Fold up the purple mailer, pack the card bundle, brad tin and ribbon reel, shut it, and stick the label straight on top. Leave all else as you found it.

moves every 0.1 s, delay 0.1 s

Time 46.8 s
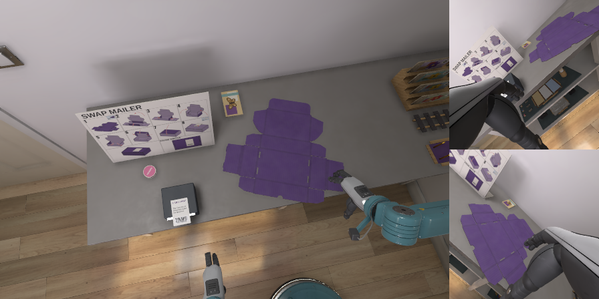C568 R584695286500600500480500598096t515488623i521606624m504606625e661664265 L490717231500600500520500402096t515512623i521394624m504394625e472719160

hold
R500496499e497504503 L500497499
R500488498e493510504 L500489499e501491500
R500480498501500500500e491508502 L500480499501500500500e501482499
R501476499e489505499 L501476499e500475497
R500478500e488504498 L500478500e500474496
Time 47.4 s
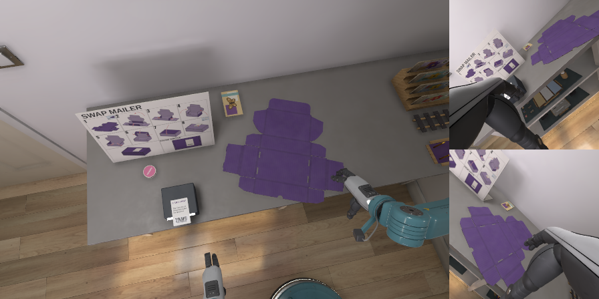C568 R584688286500600501480499598096t515488623i521606624m504606625e658667266 L490711231500600501520501402096t515512623i521394624m504394625e472715160

R499483502e489505497 L500482501e501477496
R499491502499500500500e489511498 L500489501499500500500e501485498
R500499501e490514500 L500497501
R500502502e495510501
L499501501
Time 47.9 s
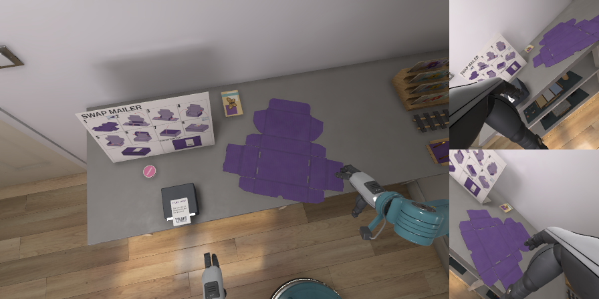C568 R584683286500600500480500598096t515488623i521606624m504606625e652671265 L490705231500600500520500402096t515512623i521394624m504394625e473705159

hold
hold
hold
L499501503500500499500
L497502507501501497500e501506503
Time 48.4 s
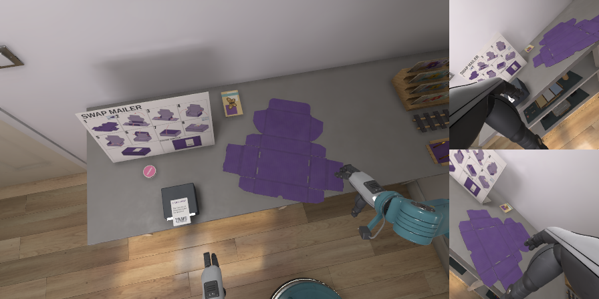C568 R584682287500600500480500598096t515488623i521606624m504606625e652672265 L490705231500600500520500402096t515512623i521394624m504394625e472706159

L494504512502502495500e503511509
L491507518502502493500e504514513
L490510524502503491500e506516520
L491512530502505490500e507518525
L494516537502506490500e508517530
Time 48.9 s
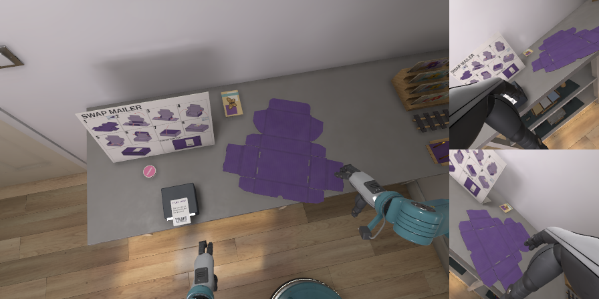C568 R584682286500600500480500598096t515488623i521606624m504606625e652672265 L487708241513599502515500401096t515512623i521394624m504394625e474711165

L499519544502508491500e510516536
L504520550502510492500e512513542
L511520555502512494500e514509546
L518519558501513496500e516503549
L526516559501515499500
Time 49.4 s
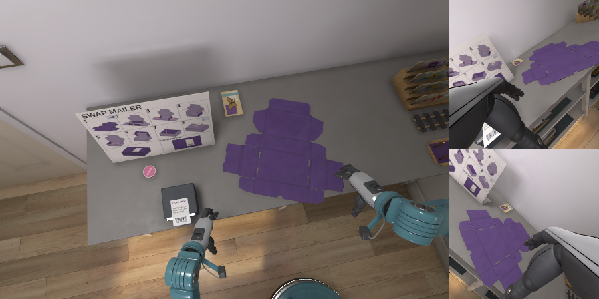C568 R584682286500600500480500598096t515488623i521606624m504606625e652672265 L490719266528596500497501400096t515512623i521394624m504394625e480718185

L531513558501515502500
L533509555500515506500e520485548
L533505550500515509500e520479544
L530501543501514510500e520477539
L526498537502512511500e519476533
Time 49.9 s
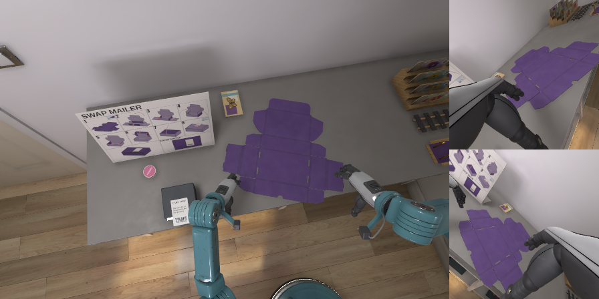C568 R584682287500600500480500598096t515488623i521606624m504606625e652672265 L506724295519598492469498405096t515512623i521394624m504394625e491712212

L521496531501510512500e518476527
L516495524501508511500e516479522
L512495518501506509500e512483516
L508495513501504507500e508487510
L504497507501503504500
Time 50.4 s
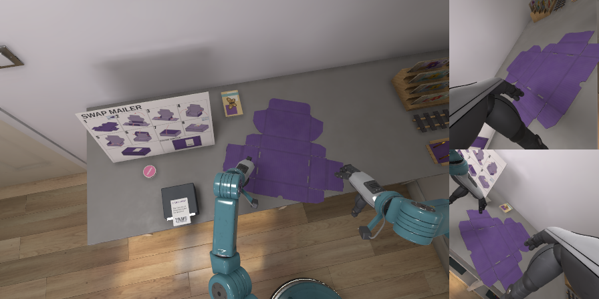C568 R584682287500600500480500598096t515488623i521606624m504606625e652672265 L515722308499600491455492411096t515512623i521394624m504394625e500700226

hold
L500500500
hold
hold
R506506499e509500501
R513513498499499500500e521500502
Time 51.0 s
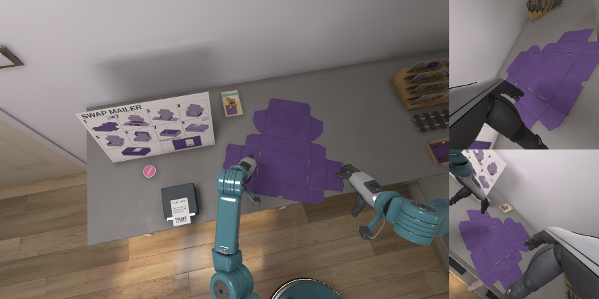C568 R584682286500600500480500598096t515488623i521606624m504606625e652672265 L516721310496600492453491412096t515512623i521394624m504394625e502698228

R523522497e535499502 L500500500
R532531496498498499500e547499501
R538537495497497499500e555498497
R541540495497497499500e556502493
R542540494497498499500e552513491
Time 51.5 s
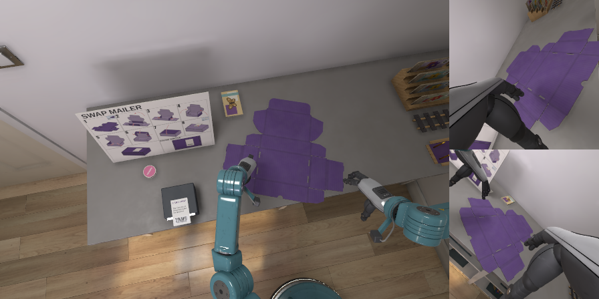C568 R598696285501600498477503597096t515488623i521606624m504606625e672672265 L515721310496600492454491412096t515512623i521394624m504394625e502698228

R542541494496498499500e548523489
R539539495497497499500e543523486
R535534495498497499500e538519484
R526525496498498500500e528515486
R517517498e520509489
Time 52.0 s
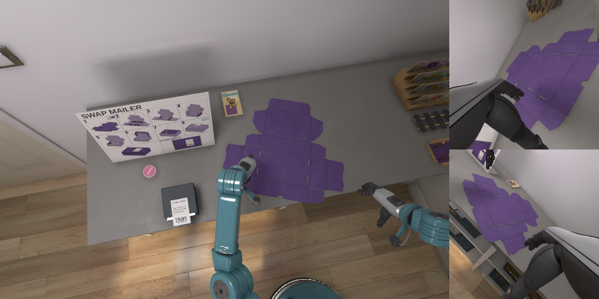C568 R619717281502600493473507596096t515488623i521606624m504606625e697681258 L516721310496600492454492412096t515512623i521394624m504394625e502698228

R508508500
hold
R500500500
hold
B501500500
B508496504
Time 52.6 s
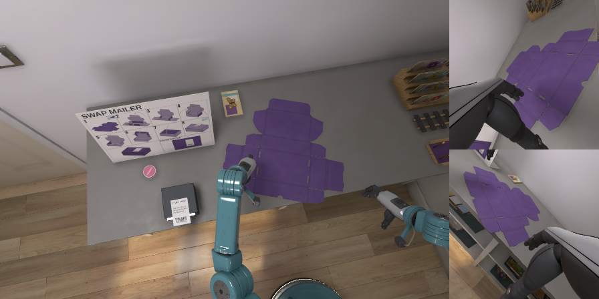C568 R624721280502600492472508596096t515488623i521606624m504606625e702683255 L515721310496600492454491412096t515512623i521394624m504394625e502698227

B522490511
B536485517
B545481521
B548479523
B544481521
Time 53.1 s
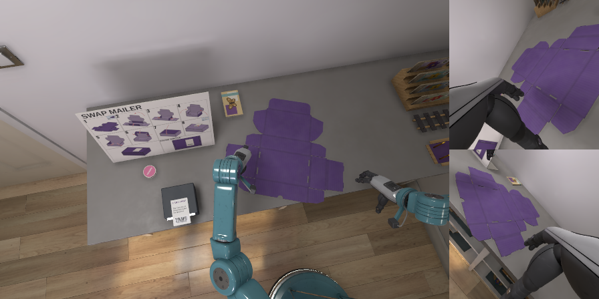C568 R621721296503600492467508594096t515488623i521606624m504606625e700683274 L511721320497600492458492410096t515512623i521394624m504394625e501698237

B535485517
B522491511
hold
hold
B500500500
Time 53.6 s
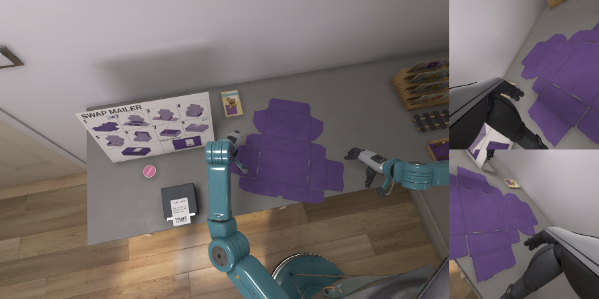C568 R616721314503600492462509592096t515488623i521606624m504606625e697683297 L506721332497600492463491408096t515512623i521394624m504394625e500698249

Lt509495502i500496498m500499500
Lt540471500i501488494m500489498
Lt558440485i504472483m500473493
Lt547416465i505465474m500466486
Lt505413453i505472476m500472485
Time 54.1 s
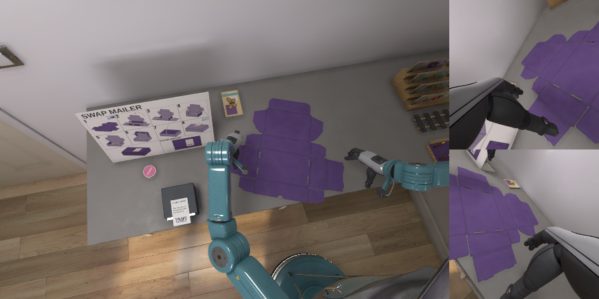C568 R616721314503600492462508592096t515488623i521606624m504606625e697683296 L506721332497600492463492408088t555486623i522384620m504381623e500698249

Lt482440465i502487487m500484488
Li501495494m500490491
Li500497496m500493493
Lt494496499
Rt509505502i500504498m500501500
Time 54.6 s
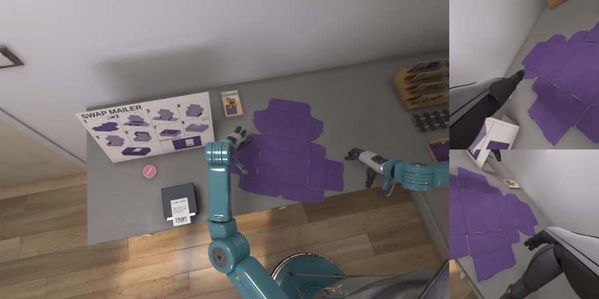C568 R616721314503600492462508592096t515488623i521606624m504606625e697683296 L506721332497600492463492408028t559398575i526360602m504349604e500698249

Rt540530500i501512494m500511498
Rt558560485i504528483m500526493 Lt495498500
Rt547583464i505535474m500534486 Lt494498500
Rt505586453i505528476m500528485 Lt500500499
Rt483560464i502513487m500516488 Lt501500500i501497496
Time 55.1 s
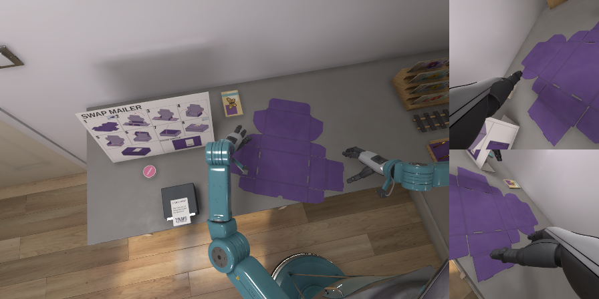C568 R616721314503600492462508592073t575543611i524629611m504632619e697683296 L506721332497600492463491408027t553395575i526360601m504347602e500698249

Rt479531480i501505494m500510491 Lt503501500
Rt490509494i500503496m500507493
Rt494503500
R501505500m501503498 L500505500
R502513500 L501513501
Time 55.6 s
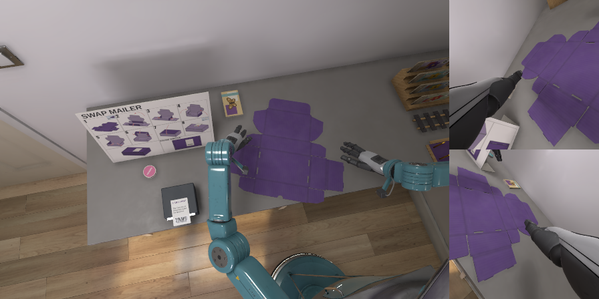C568 R616721314503600492462508592028t558603574i526640601m504652603e697683296 L506721332497600492463491408027t555396574i527360601m504347602e500698249

R503525500t499501499 L502525501
R505537500m500499500 L503537501
R506542499t501500499 L502543501
R505541499t501500500 L502541501
R503535498t499500500m500499500 L501535499
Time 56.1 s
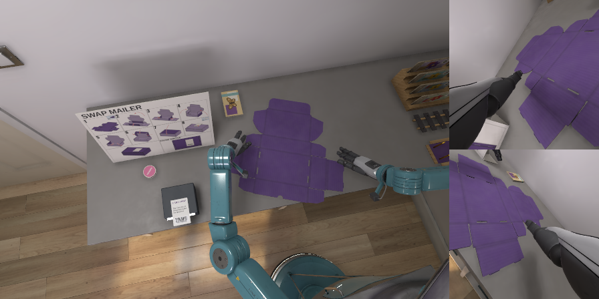C568 R618734314503600492462509592027t556604574i526640601m505652604e700691294 L506734332497600492463491408027t555396574i527360601m504347602e501706247

R501529498t499500500m500499500e501512497 L500529498
R500521498t501500500m500504495e499506499 L500520498
R500513499t499501500 L500513499
R500507499 L500506500
Rt501500500
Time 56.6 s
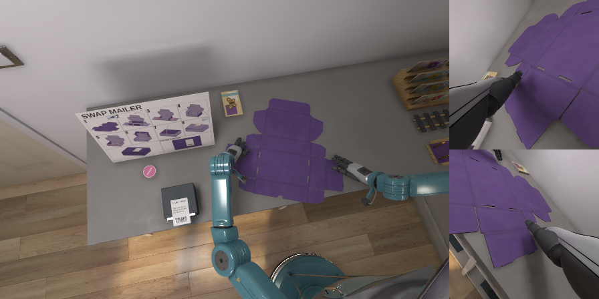C568 R619750313503600492462508592026t557604574i526640601m505650607e701697293 L507750332497600492463491408027t555396574i527360601m504347602e502712245

Rm500499500
hold
Rm500503495
Rt498500500 L500501500
R500501500 L500502500
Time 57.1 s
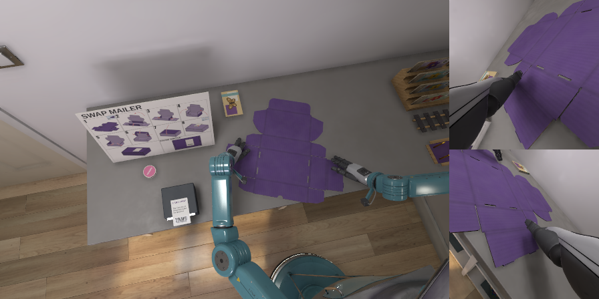C568 R619750313503600492462508592025t557603574i526640601m505648609e701697293 L507750332497600492463491408027t555396574i527360601m504347602e502712245

R500503500 L500503500
R500504500 L500503500
R500503500 L500503500
R500502500 L500503500
R500502500t500501500
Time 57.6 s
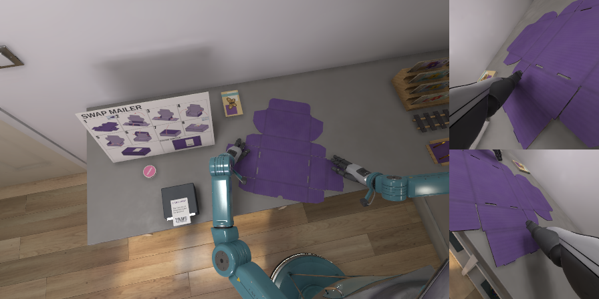C568 R619752313503600492462508592027t555604574i526640601m505650606e701698293 L507752332497600492463491408027t555396574i527360601m504347602e502713244

Li500497497
Rm500504495 Li500497496
Li500497496m501500500
Rt501499500m500504494 Li500497496
Rm500500499 L500501500
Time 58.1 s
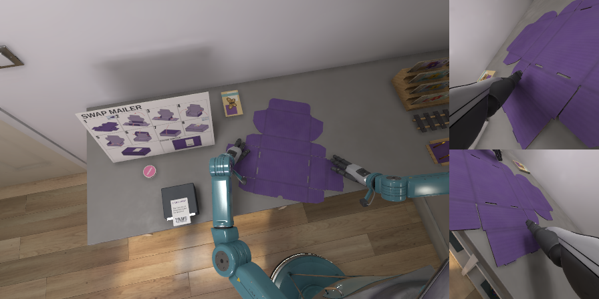C568 R619752313503600492462508592027t556604574i526640601m505652604e701698293 L507752332497600492463492408028t555396574i526359600m504347602e502713244

R500501501t500500501 L500502500
R500502501m500501498
R500503500 L500502500
Rm499503496 L500502500
Rm499503495 L500503500
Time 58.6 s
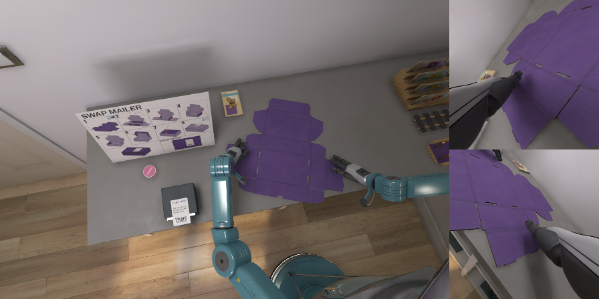C568 R619752313503600493462508592027t556604575i526640601m505651605e701698293 L507753332497600493463492407029t555396574i526358599m505346601e502713244

R500502500
Rm500503495 Li500499498
Rm500503495 Li501499498
Ri501503496m500503494 Li501498497
Ri501503497m500503494 Li501498496m500501502
R500501500i501503496m500503494 Li501498496
R500502500i501503495m500503493 Li501498495
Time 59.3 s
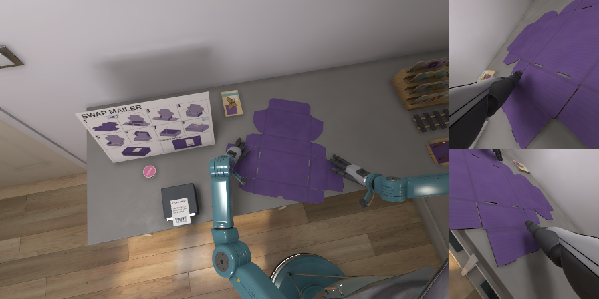C568 R619753313503600493462508592029t555604575i527642599m504653602e701698293 L507753332498600493463493407029t555396574i526358599m505345601e502714244

Ri500502497m500504492 L500503499m499501501
R500501501i500500499m500502495 Li500499497m499501502
R500501501m500498503 L500503500i500499500
R500502500m500499503 Li499502503m500502502
R500502500m500498503 Li500501502m500503503
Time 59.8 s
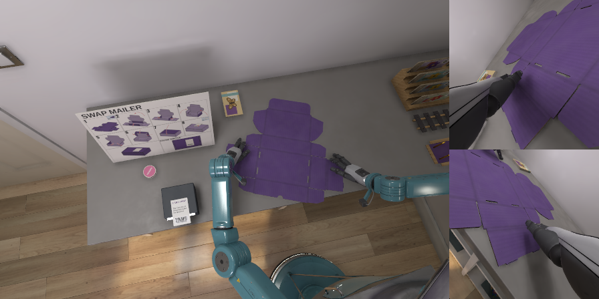C568 R619754313503600492462508592031t555604575i527643596m504656598e701699293 L507753332498600493463493407030t555396574i527356595m504345601e502714244

Ri500501500m500499502 L500503499498500501500m500502501
Ri500501500 Lm500503502
Ri500500501m500498503 Lm500501500
Rm500497504 Lm500502501
R500502500m500496505 Lm500501500
Ri500499501m500496506 Lm500501499
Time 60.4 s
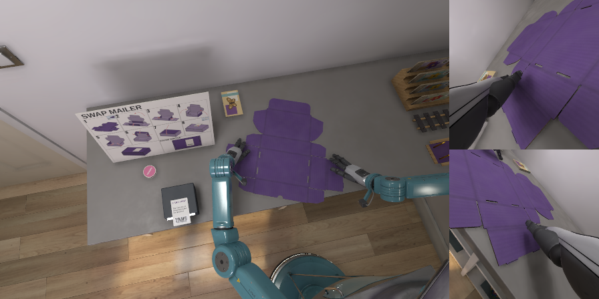C568 R619754313503600493462508592031t555604575i527644596m504655599e701699292 L507753332497600494463493407029t555396574i527357597m504347602e502714244

R500503500i499498501m501495506 Lm500501499
Ri499499501m501496505 Lm500500498
Ri500500499m501495505 L500505499m500500498
Lm500499496
Lm500498495
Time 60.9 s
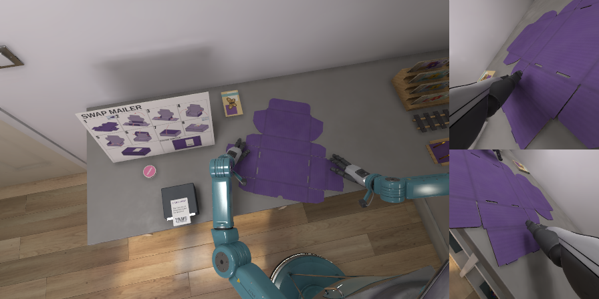C568 R619754313502600494462507592030t555604575i527643597m504654601e701699292 L507753332497600494463493407030t555396574i527357597m504346601e502714244

Lm501498495
Ri500500501m500495506 Lm501499495
L500501500m501501499
Li500501501m500502503
R502503499m501494506 L501501497i500501502m500502506
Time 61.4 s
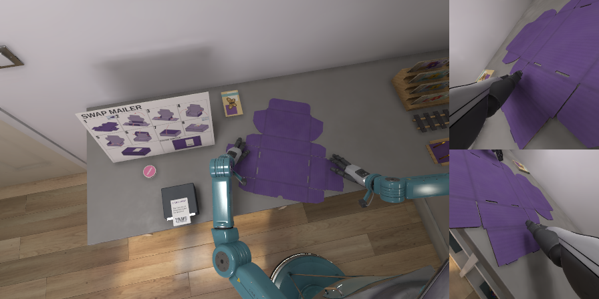C568 R619754313502600494462506592030t555604575i527644597m504654601e701699292 L507754332497600493463492407031t555396574i527356596m505344595e502714244

R505503499498499499500m501494506 L504502493
R510503499498497499500m500494507 L508503486i500502502
R514503498497495499500 L512503479i500502502m500502504
R519503498497493499500m498494507 L515503474i501501501
R524503498498492499500 L517503472i501502502m500505506
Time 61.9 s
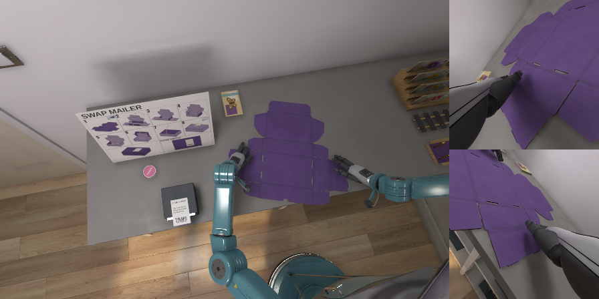C568 R622754313503600494458507591030t555604575i527643597m506655601e705698290 L510754327497600493463493407032t555396574i526356596m504343597e500718238

R527504498498491499500m497494506 L517503471498501500500m501505506
R528504498498490499500m497494506 L517503470i502503503m501505506
R529503499497490499500m497493507 L517504470498501500500m502506507
R529503499497491499500 L517504470m502506508
R526504498498492499500 L517504471m502507508
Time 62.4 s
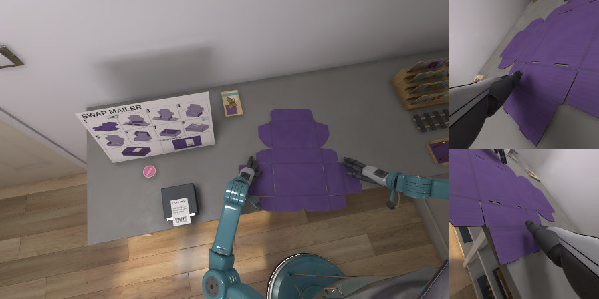C568 R637754312504600495441507581030t555604575i527643597m505654601e719693279 L519754310497600494463494407030t555396574i527357597m503344599e494724226

R523504496498492498500 L517504471m502506507
R519503494497494498500 L517504470
R515503492497496499500 L516504470m503506507
R511504491498498499500m499493508 L515504471497502501500
R507503490498499498500 L513504472m503507507
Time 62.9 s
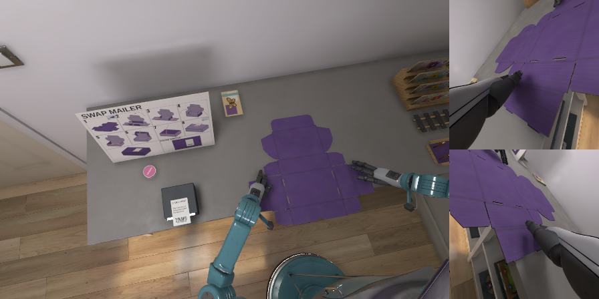C568 R647754310504600495432506573030t555604575i527643597m503654601e727689269 L527754295497600495463494407030t555396574i527357597m504345600e491726215

R504503491 L509504477
R502503493m501492508 L505504484496501500500i501501501m502508508
Rm502493507 L503504491m502508509
R501504497m503493507 Lm502509509
R501504498m504493507 Li500500501
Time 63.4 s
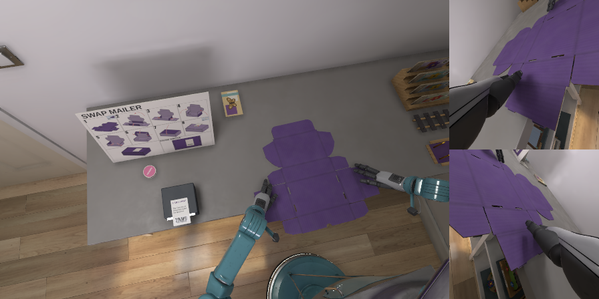C568 R648754307505600496432506573030t555604575i527643597m502653602e729688266 L531754287497600495462494408030t555396574i527357597m504345600e489726208

L500504498m502509509
Rm504493508 Lm502509510
R502504499m504493508 L502504498i500502502m502510510
R505503499 L505504499i500503503
R507503500 L507504500i500502502
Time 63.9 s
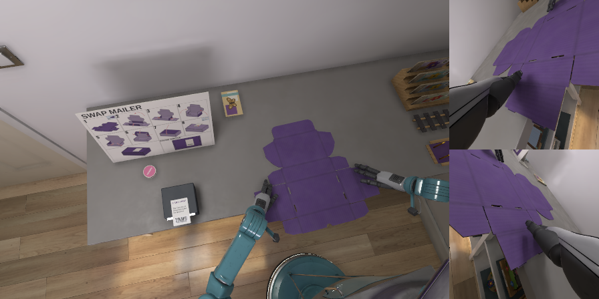C568 R649754307505600496432506573030t555604575i527643597m504654601e729688266 L531754287497600495462494408029t555396574i527358599m504347602e489726208

R507503501 L508504499i500499499m503509509
R506504500 L506505499m505509509
R504504500 Li501499498
Rm498493507 L502505499i500499498
Lm506507508
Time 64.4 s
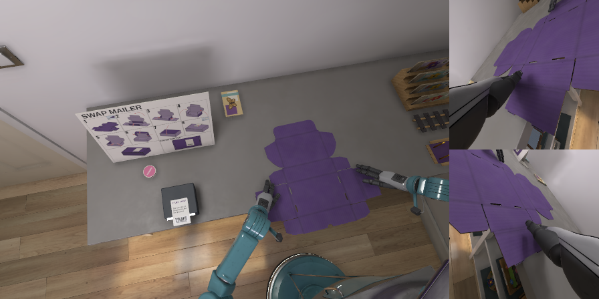C568 R651754307505600496431506572030t555604575i527643597m508654602e730687264 L533753288497600495463495407028t555396574i527358598m503349604e490727209

Rm497493507 Li500499499m506507507
Rm496492508 L502505499m506505506
R503503500 L503504499
R504503500m496492508 L504503499m506505505
R504504500m496493507 L504503499m505504504
R503504500m496493507
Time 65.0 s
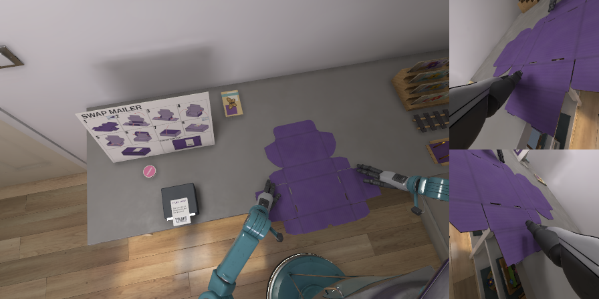C568 R651754307505600496431506572029t555604575i527643597m506653602e731687263 L534753288497600495462494407029t555396574i527356597m505348604e490727210

Rm496493507 L502504499m503505505
Rm496493507 Lm502505505
Lm502505505
Rm496494507
Lm502505505
L502503500
R502503501m496494506 Lm502505505
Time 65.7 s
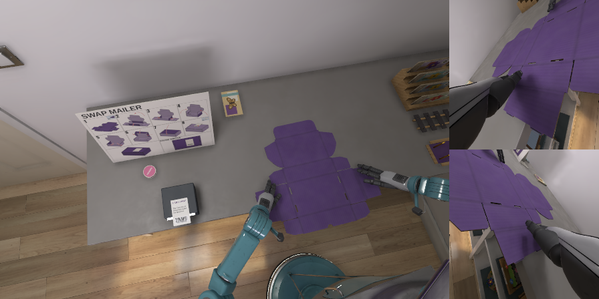C568 R651754307505600496431506572030t555604575i527643597m505653603e731687263 L534753287497600494462494408029t555396574i527356597m505347602e490727210

Rm496495505 Lm502505505
Rm496495505 Lm501504504
R502504500m497494505
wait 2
R502488500m498493507 L501489500
R502474500498500499500 L501477500
R500478500499498499500m500499502 L501480499m500500501
